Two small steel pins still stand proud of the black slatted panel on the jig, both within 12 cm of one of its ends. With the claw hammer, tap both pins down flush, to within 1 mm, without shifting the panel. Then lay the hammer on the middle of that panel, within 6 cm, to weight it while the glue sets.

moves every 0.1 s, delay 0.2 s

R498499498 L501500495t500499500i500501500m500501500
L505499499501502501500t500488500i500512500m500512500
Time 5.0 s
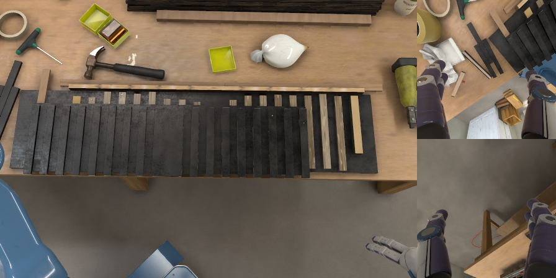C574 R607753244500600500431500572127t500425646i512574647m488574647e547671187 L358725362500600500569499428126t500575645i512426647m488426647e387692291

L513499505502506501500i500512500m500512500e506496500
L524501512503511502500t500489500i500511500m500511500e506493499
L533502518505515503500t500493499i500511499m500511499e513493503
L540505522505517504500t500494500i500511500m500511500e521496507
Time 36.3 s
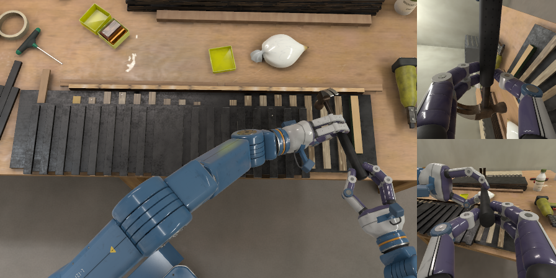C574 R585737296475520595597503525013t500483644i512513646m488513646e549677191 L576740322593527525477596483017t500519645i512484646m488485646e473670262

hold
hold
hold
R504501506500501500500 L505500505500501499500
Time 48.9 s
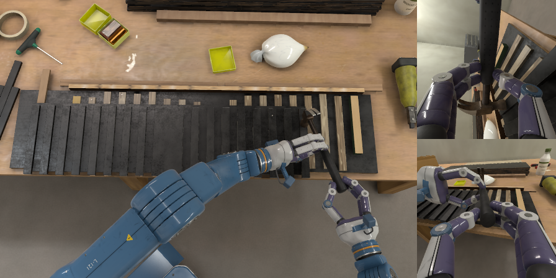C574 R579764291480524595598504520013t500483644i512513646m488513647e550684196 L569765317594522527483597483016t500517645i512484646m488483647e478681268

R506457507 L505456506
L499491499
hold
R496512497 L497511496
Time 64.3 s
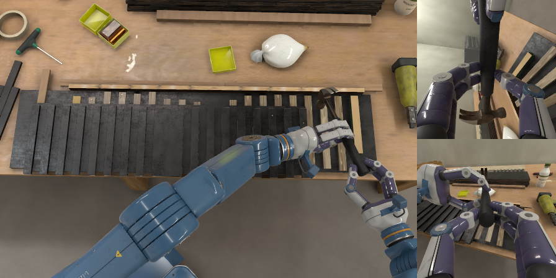C574 R586738299473525593596505526013t500483644i512513646m488513646e549679192 L578741319593526524479596479019t500520645i512484646m488485646e475670260

R516425518 L518425517
R515402517 L516405516
R501449502 L501446503i500521491m500516493
hold
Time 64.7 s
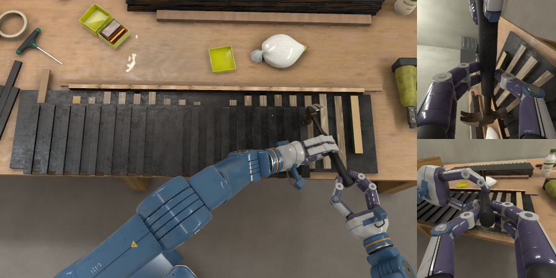C574 R585750297474525593596505526013t500483644i512513646m488513646e550682194 L577753317593527523477595479019t500521645i512484646m488485646e478674262

L504501502
R499513499 L500512499
R483565484 L484564484501501500500
R473604474500501501500 L474603474
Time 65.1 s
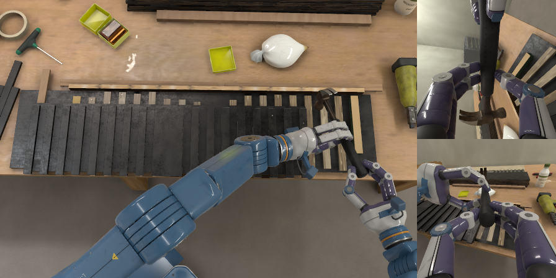C574 R585737297474525593597504526013t500483644i512513646m488513646e548678192 L577740318593527524478595480019t500521645i512484646m488485646e475670260

R492529493 L493530492500501501500
R516422517 L518423516
R514403516 L516405515m500521491
R500451502 L500448502m500517493
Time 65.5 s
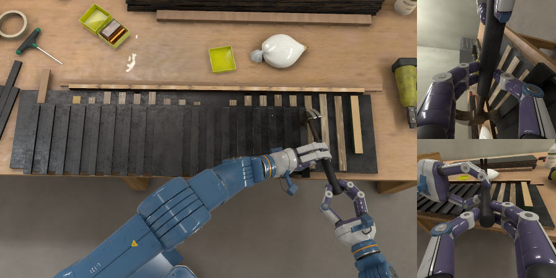C574 R581762293475525593597507525013t500483644i512513646m488513647e552688196 L573764314593528523477595480018t500519644i512483647m488483647e480680264

R498489499
L503500502
R499513499 L500512498
R482566482 L484565482501500498500
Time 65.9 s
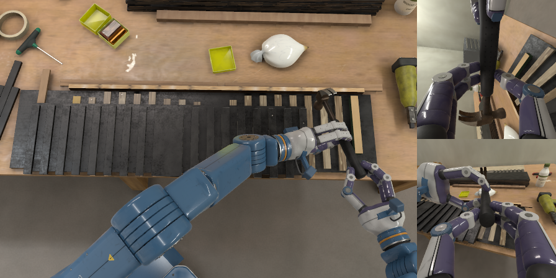C574 R584737297475525593597505525013t500483644i512513646m488513646e548678192 L576739317593528522476595480019t500520645i512484646m488485646e474670260

R471605472501501499500 L473605471
R491528492 L492530491500500499500
R516421518 L517423516
R515403517 L515406516t500478490i500523490m500521490
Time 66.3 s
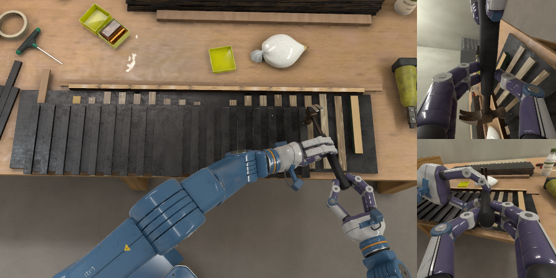C574 R579761292475525594597505524013t500483644i512513646m488513647e551687196 L572763313594526523478595480018t500520645i512484646m488484647e480681265

R501452502 L500450502t500476489i500522490m500517492
L498490498
R503501502499500501500
R501501501
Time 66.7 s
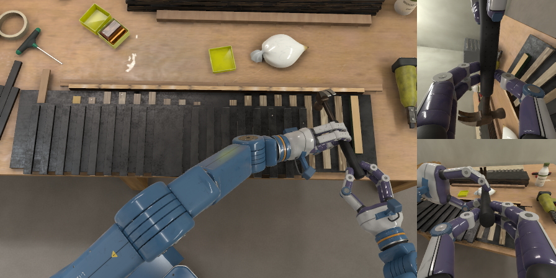C574 R584737297475525594597504524013t500484644i512513646m488513647e548677192 L576740317594527522478595480018t500520645i512484646m488485646e475670261

hold
R492506493 L493505492
R483565483 L483564482
R477608477499500502500 L477608476500500501500
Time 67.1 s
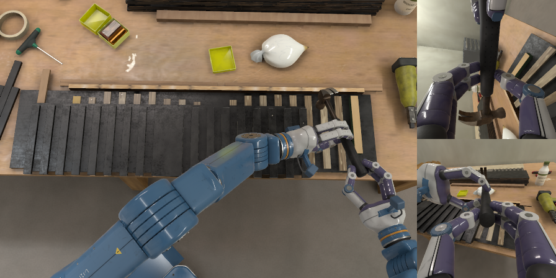C574 R585739298475526593597505525013t500483644i512513646m488513647e548677192 L578742319594527522477595479018t500520645i512484646m488485646e475670261

R495534495 L495536493
R516423517 L517424515
R513401515 L514405514t500479491m500521491
R500450502 L501446502t500476490m500517493
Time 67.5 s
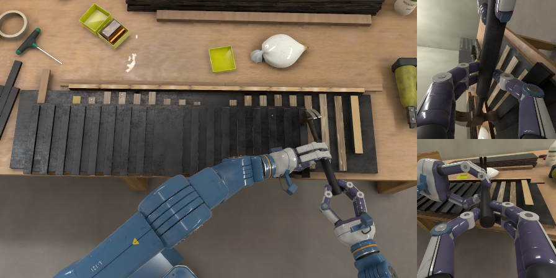C574 R581763293475526593597507524013t500484644i512513646m488514647e551687196 L573765314593528522476595479018t500518644i512483647m488482647e480680265

R499490500 L499490498500499500500
L504501502
R501501501
R494507495 L495506494
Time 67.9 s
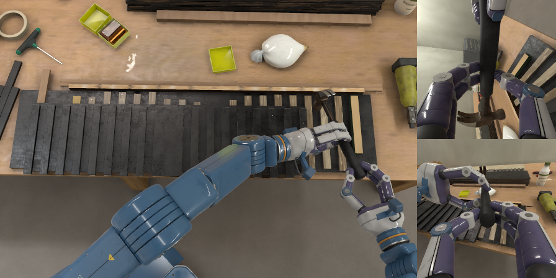C574 R584737297475526593597506525013t500484644i512513646m488513647e548678192 L576740317593528522477595479018t500520644i512484646m488485646e475670260

R481562482 L482561481501501499500
R475606475500501499500 L476605475500501499500
R494532495 L495533494
R515424518 L517425516
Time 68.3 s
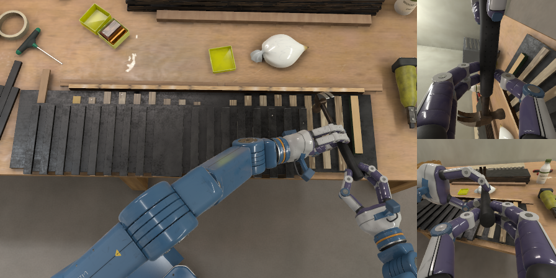C574 R582747295475526593597505525013t500484644i512513646m488513647e549681194 L575750315594527522477595479018t500520645i512484646m488484647e477674262

R513399516t500521491m500482492 L514404514t500479491i500523490m500522491
R500449501 L500446501t500476489m500517492
hold
hold
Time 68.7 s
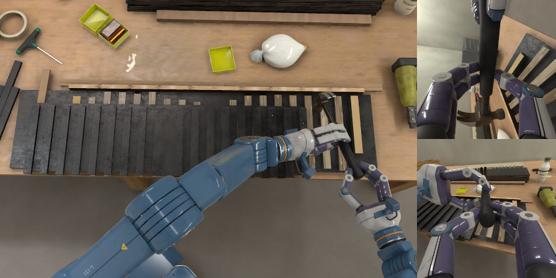C574 R585740297475526593597505524013t500484644i512513646m488513647e548678192 L578743318594527522478595479018t500519645i512484646m488484647e475671261

R505498519 L507497518
R503489528 L505487527501501499500
R500489522 L500487521
L498494508
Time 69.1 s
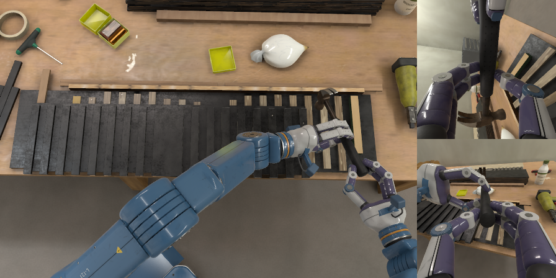C574 R586739298475527593597506524013t500484644i512513646m488513647e548679193 L578742319594528521477595478018t500520645i512484646m488485647e474671263

hold
hold
R496503484 L497502483502500499500
R494509474500502499500 L496508473
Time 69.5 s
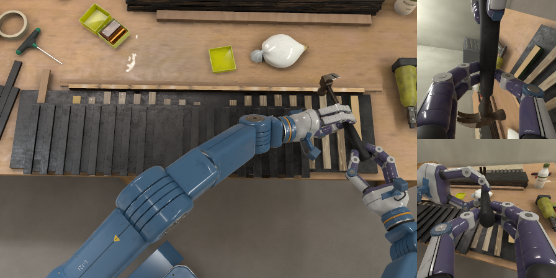C574 R587736307475527593597505524013t500484644i512513646m488513647e548683196 L580739327594527521477595478018t500520645i512484646m488485647e473674267

R496507477 L498507477501501499500
R495512485 L496510485
R478564478 L478562476
R464601468 L465601466
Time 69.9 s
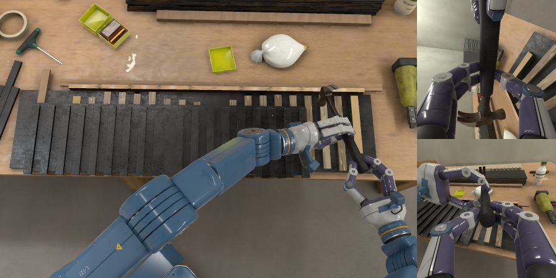C574 R587739299477527594597504522013t500484644i512513646m488513647e548679193 L580742320594526521478595479018t500520645i512484646m488485647e475673263

R488530490 L489532489
R523425524 L524426522
R524410524 L524412523t500478491m500520492
R507455508 L507452508t500476489m500516493
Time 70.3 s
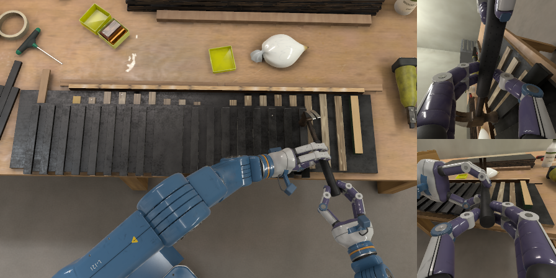C574 R580762293477526594597505522013t500484644i512513646m488513647e550685196 L573764313594526521478595479017t500518644i512484646m488483646e480681266

R499491501 L498492499
hold
R497511497501500500500 L497509496
R478562479502500500500 L479560477502500499500
